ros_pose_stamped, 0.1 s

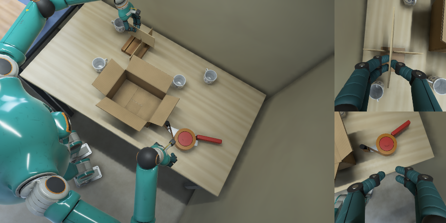R 483 -292 981, 41 0 -91, 25 -96 12, 22, tips 0 -20 146, 12 19 146, -12 19 146. L 643 334 948, 26 -29 -92, -84 -54 -7, 0, tips 0 8 145, 12 -7 146, -12 -7 146. Base. Camera 322 -362 1991, 23 22 -95, 87 -47 11
right_pose: {position: {x: 0.4829, y: -0.2916, z: 0.9806}, orientation: {x: 0.968, y: 0.134, z: 0.209, w: 0.031}}
right_gripper: {position: 0.0223}
right_thumb: {thumb_x: 0.0000, thumb_y: -0.0200, thumb_z: 0.1456}
right_index: {index_x: 0.0115, index_y: 0.0193, index_z: 0.1463}
right_middle: {middle_x: -0.0115, middle_y: 0.0193, middle_z: 0.1463}
left_pose: {position: {x: 0.6429, y: 0.3338, z: 0.9483}, orientation: {x: 0.858, y: -0.475, z: 0.186, w: 0.064}}
left_gripper: {position: 0.0000}
left_thumb: {thumb_x: 0.0000, thumb_y: 0.0076, thumb_z: 0.1447}
left_index: {index_x: 0.0115, index_y: -0.0074, index_z: 0.1459}
left_middle: {middle_x: -0.0115, middle_y: -0.0073, middle_z: 0.1458}
base: {forward: 0.0000, left: 0.0000, turn_left: 0.000}

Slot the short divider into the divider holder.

right_gripper: {position: 0.0226}
right_thumb: {thumb_x: 0.0000, thumb_y: -0.0203, thumb_z: 0.1457}
right_index: {index_x: 0.0115, index_y: 0.0195, index_z: 0.1462}
right_middle: {middle_x: -0.0115, middle_y: 0.0195, middle_z: 0.1462}
left_pose: {position: {x: 0.6429, y: 0.3339, z: 0.9448}, orientation: {x: 0.858, y: -0.474, z: 0.186, w: 0.064}}
left_thumb: {thumb_x: 0.0000, thumb_y: -0.0050, thumb_z: 0.1384}
left_index: {index_x: 0.0115, index_y: 0.0034, index_z: 0.1410}
left_middle: {middle_x: -0.0115, middle_y: 0.0032, middle_z: 0.1414}
base: {forward: 0.0001, left: -0.0002, turn_left: 0.000}
